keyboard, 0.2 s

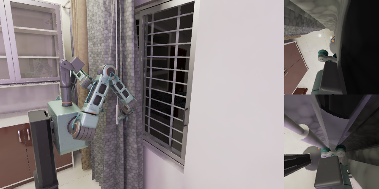R -150 486 1230, -31 67 68, 84 -14 52, 40. L -319 439 1265, 24 96 12, 20 7 -98, 40. Camera 1697, 1 23 97, 100 -2 0

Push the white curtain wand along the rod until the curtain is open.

R> d11 r3 s17 k2 e1 l1 L> d1 s1
